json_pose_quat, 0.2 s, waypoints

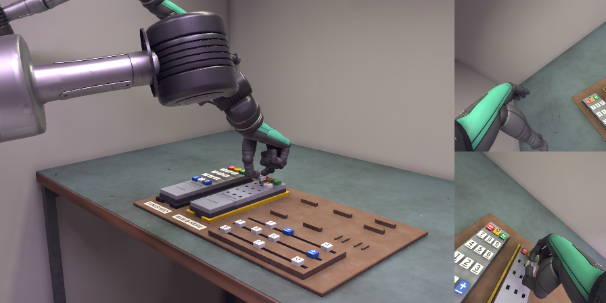R 693 -135 48, -1 1 -100, 100 -3 -1, 3, tips 18 33 107, 19 57 109, 6 45 64, -10 43 57, -22 41 52. L 701 126 280, 0 0 -100, -100 0 0, 96, tips 15 12 123, 21 -106 124, 4 -106 125, -13 -107 122, -28 -104 102. Base. Camera -55 -800 378, 67 69 -26, 71 -70 -1
{"right": {"position": [0.693, -0.135, 0.048], "rotation": [0.006, -0.719, -0.695, -0.001], "gripper": 0.003, "thumb": [0.018, 0.033, 0.107], "index": [0.019, 0.057, 0.109], "middle": [0.006, 0.045, 0.064], "ring": [-0.010, 0.043, 0.057], "little": [-0.022, 0.041, 0.052]}, "left": {"position": [0.701, 0.126, 0.280], "rotation": [0.000, 0.707, -0.707, 0.000], "gripper": 0.096, "thumb": [0.015, 0.012, 0.123], "index": [0.021, -0.106, 0.124], "middle": [0.004, -0.106, 0.125], "ring": [-0.013, -0.107, 0.122], "little": [-0.028, -0.104, 0.102]}, "base": [0.000, 0.000, 0.000]}

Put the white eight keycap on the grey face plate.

{"right": {"position": [0.694, -0.134, 0.046], "rotation": [0.004, -0.719, -0.695, -0.004], "gripper": 0.000, "thumb": [0.018, 0.037, 0.105], "index": [0.019, 0.052, 0.106], "middle": [0.006, 0.044, 0.064], "little": [-0.021, 0.040, 0.053]}}
